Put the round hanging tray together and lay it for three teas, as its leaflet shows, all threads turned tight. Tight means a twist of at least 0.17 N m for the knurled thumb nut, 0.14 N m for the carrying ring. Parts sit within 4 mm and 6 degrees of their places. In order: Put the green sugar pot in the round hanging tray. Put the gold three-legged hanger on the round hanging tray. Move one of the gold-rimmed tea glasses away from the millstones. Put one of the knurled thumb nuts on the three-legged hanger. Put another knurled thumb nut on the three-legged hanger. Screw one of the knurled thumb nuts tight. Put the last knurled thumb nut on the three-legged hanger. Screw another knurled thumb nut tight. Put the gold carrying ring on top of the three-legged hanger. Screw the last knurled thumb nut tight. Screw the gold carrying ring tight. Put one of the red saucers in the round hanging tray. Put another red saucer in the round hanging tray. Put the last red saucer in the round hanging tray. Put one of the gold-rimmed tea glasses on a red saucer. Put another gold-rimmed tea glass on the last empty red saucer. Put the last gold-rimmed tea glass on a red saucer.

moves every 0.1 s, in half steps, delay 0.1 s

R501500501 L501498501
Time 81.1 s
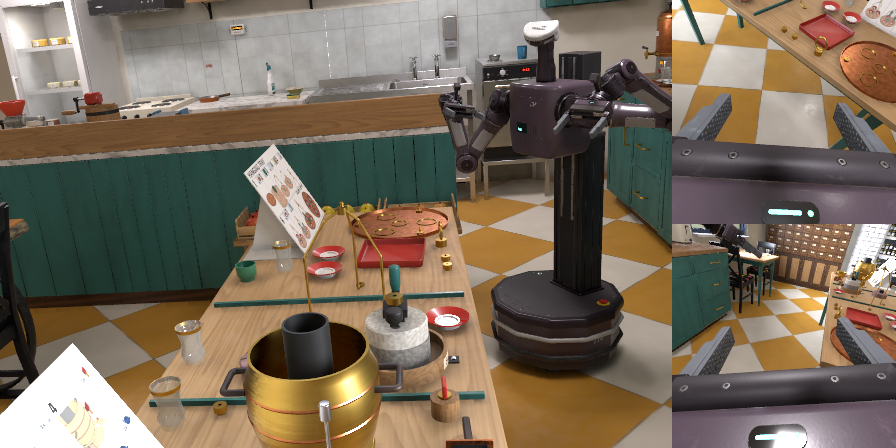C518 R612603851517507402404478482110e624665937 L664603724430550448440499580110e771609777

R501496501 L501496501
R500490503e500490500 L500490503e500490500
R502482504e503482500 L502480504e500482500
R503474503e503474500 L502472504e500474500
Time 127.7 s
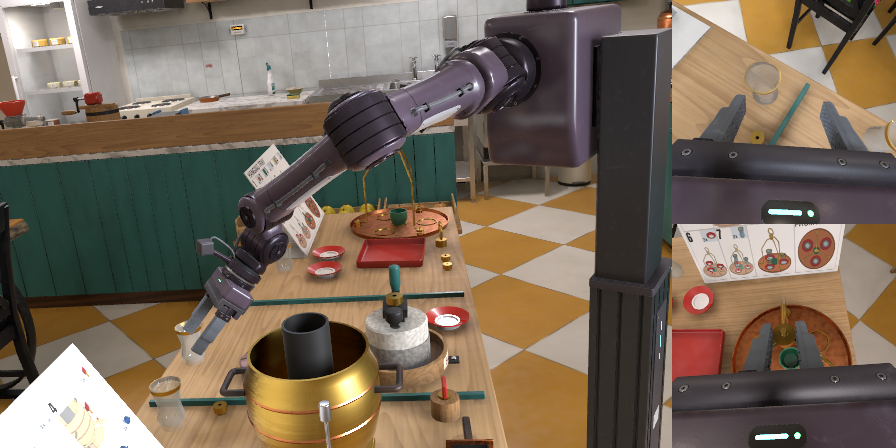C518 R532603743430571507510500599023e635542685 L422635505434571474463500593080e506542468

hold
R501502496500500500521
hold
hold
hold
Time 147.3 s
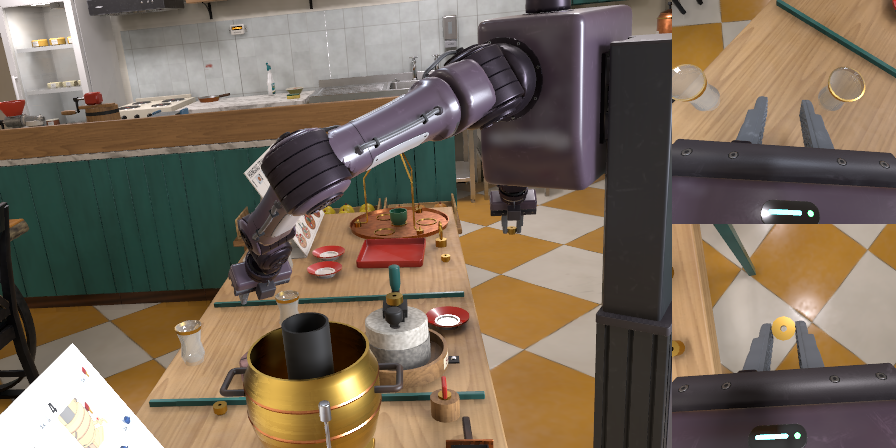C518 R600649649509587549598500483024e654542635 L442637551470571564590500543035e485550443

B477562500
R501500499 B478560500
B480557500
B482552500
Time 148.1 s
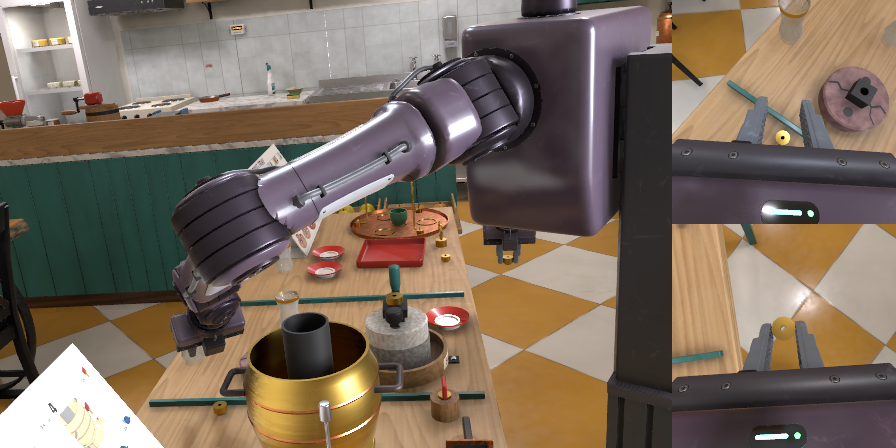C518 R585649599509586549598499482024e639543586 L427638502470571564591500542035e470551395

B495513500
hold
hold
L503506503500508500500 B500500500
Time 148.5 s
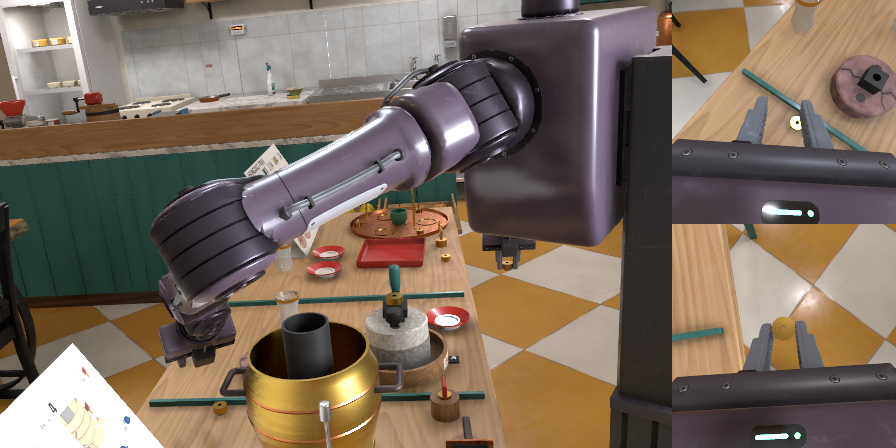C518 R583649593509586549598499483024e637542579 L425637495470571564591500542035e468551388

L501516501500516500500
L500528500500524500500
L503538500500532500500
L508548500500536500500
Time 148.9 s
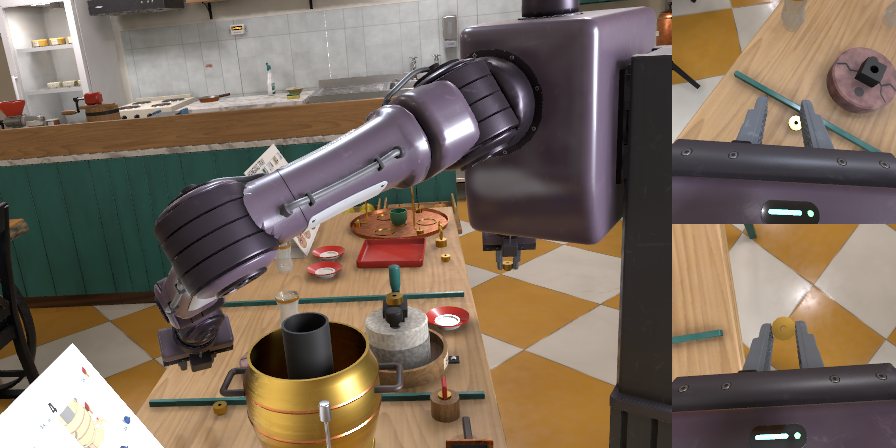C518 R583649593509587549598500482024e637542580 L426641496477571567595500532035e467552390

L517550497500536500500
L525546488500536500500
L532542478500534500500
L527532476500526500500
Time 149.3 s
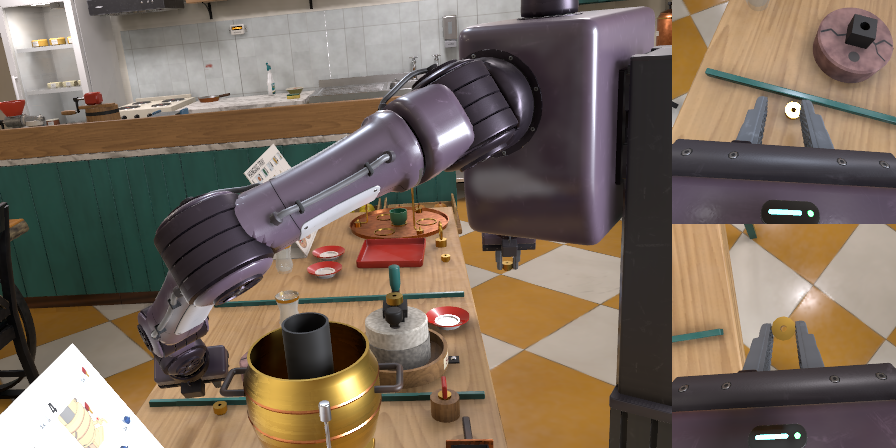C518 R583649593509587549598499483024e637542579 L429652495497571570600500505035e466556396

L522522479500518500500
L512510490500510500500
L504502496500504500500
hold
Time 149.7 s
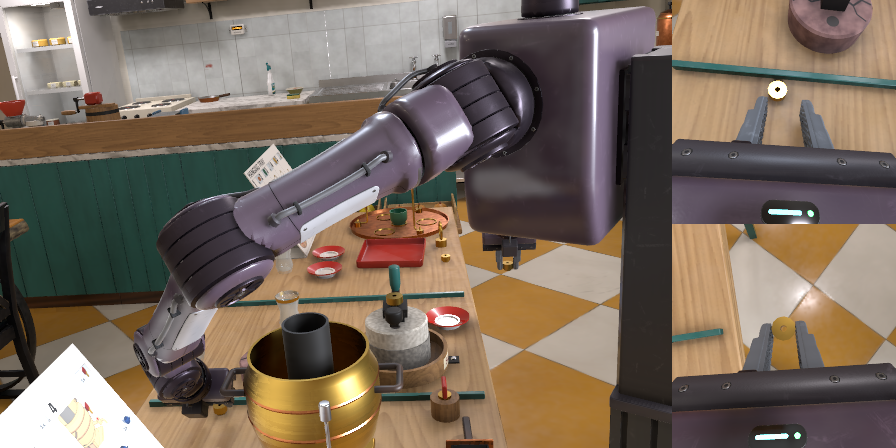C518 R583649593509587549598500483024e637542579 L433657491507571570599500490035e465557397

hold
L495508509
L489520517503500500500
L494526524
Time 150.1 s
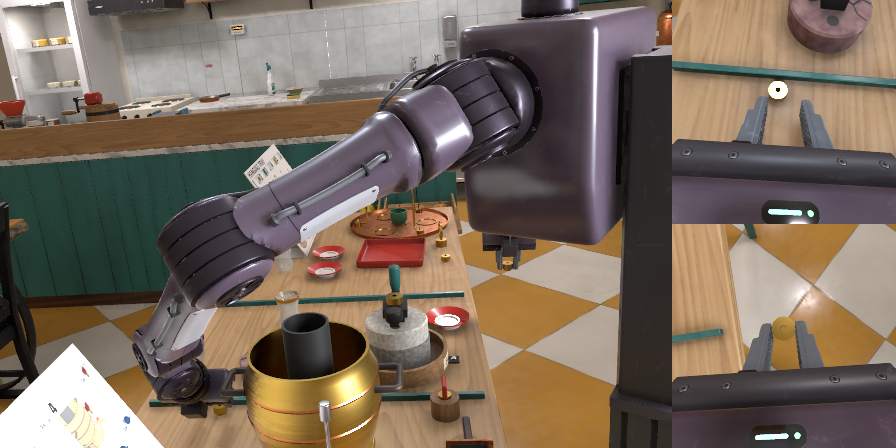C518 R583649593509587549598500482024e637542579 L433658492507571570599500489035e465558398

L501526525
L504522525
L505516518
L503508508
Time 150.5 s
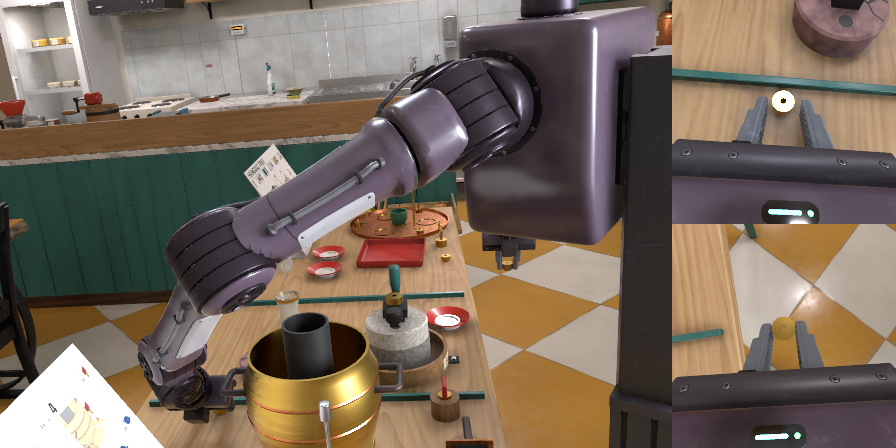C518 R583649593509587549598500483024e637542579 L432664498508570571599500489035e465562405

hold
hold
L501498499500500500482
hold
hold
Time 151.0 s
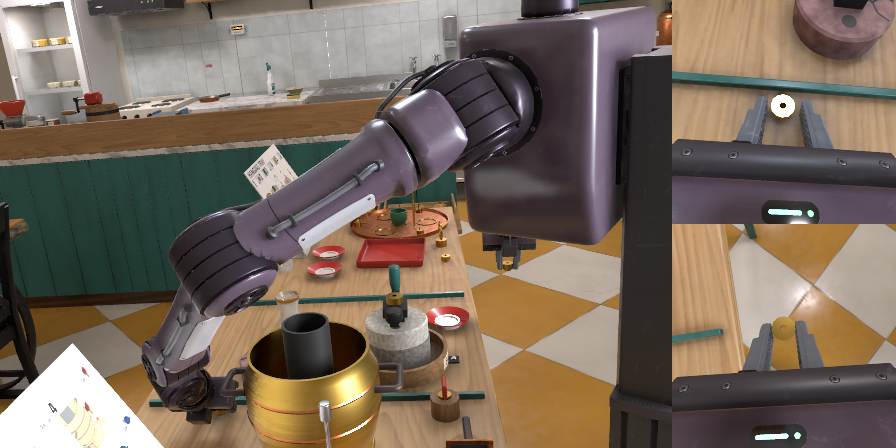C518 R583649593509587549598500483024e637542579 L432665499508570571599500489035e465563407

hold
hold
hold
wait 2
L500488497500500500490
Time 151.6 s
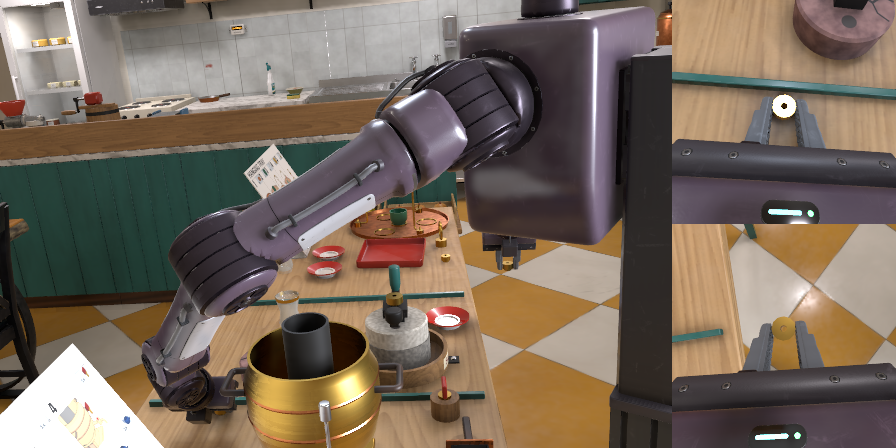C518 R583649593509587549598500482024e637542579 L432665499508570571599500489024e465563407

L503474497
L503456503499500501500
L503442508499498501500
L507424525500494500500
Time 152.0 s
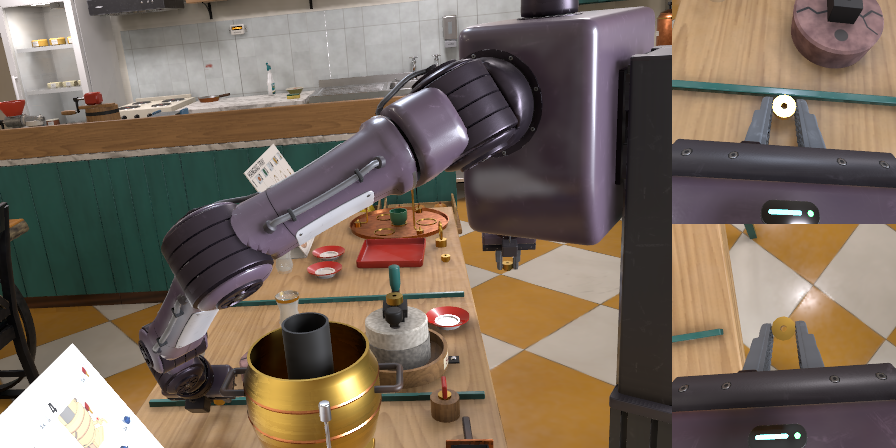C518 R583649593509587549598500482024e637542579 L432658500507571570599501490024e464560404

L511414541501488499500
L515410549500484500500
L515410552500482500500
L513412553500482500500
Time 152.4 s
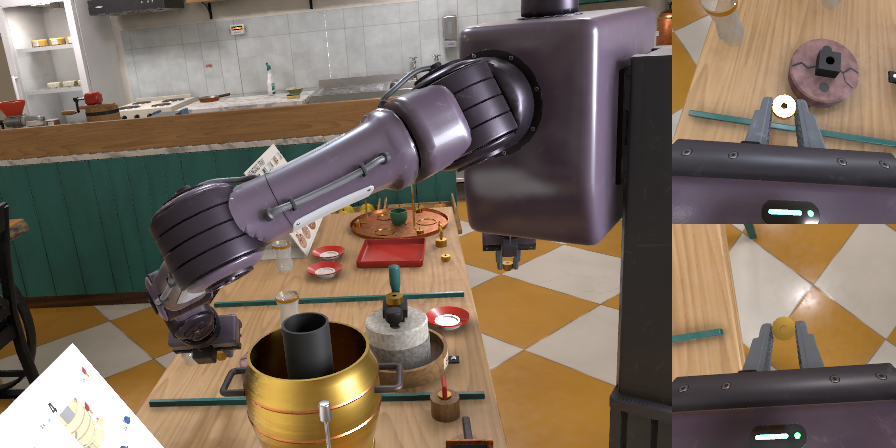C518 R583649593509587549598499482024e637542579 L434640509500571571600500500023e463554400

L512418549500482500500e489478515
L510434539500486500500
L507452528500490500500
L503474514501494499500
